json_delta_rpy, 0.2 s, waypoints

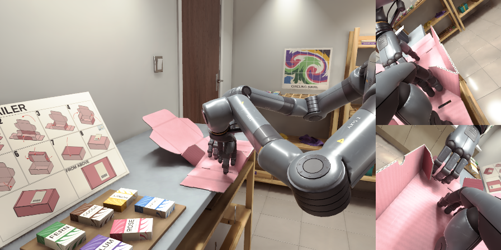R 562 -50 877, 1 3 -100, 2 100 3, 96, tips 17 -11 122, 29 106 123, 6 105 125, -18 107 121. L 495 106 891, 0 0 -100, -16 99 0, 55, tips 17 -11 123, 27 -82 125, 6 -83 124, -16 -83 121. Base. Camera 208 938 1240, 45 -86 -24, -89 -46 -1

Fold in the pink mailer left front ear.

{"right": {"position": {"x": -1.5, "y": -0.7, "z": -11.1}, "rotation": {"roll": -0.5, "pitch": 0.8, "yaw": 0.1}, "thumb": {"thumb_x": 1.7, "thumb_y": 2.5, "thumb_z": 0.9}, "index": {"index_x": -0.2, "index_y": 0.1, "index_z": 0.0}, "middle": {"middle_x": 0.0, "middle_y": 0.0, "middle_z": 1.0}, "ring": {"ring_x": 0.0, "ring_y": -0.1, "ring_z": 0.0}}, "left": {"position": {"x": -13.0, "y": -14.2, "z": -3.1}, "thumb": {"thumb_x": 0.1, "thumb_y": 0.1, "thumb_z": 0.0}, "index": {"index_x": 0.0, "index_y": -1.1, "index_z": 0.0}, "middle": {"middle_x": 0.0, "middle_y": -0.2, "middle_z": 0.0}, "ring": {"ring_x": 0.0, "ring_y": -0.1, "ring_z": 0.0}}}
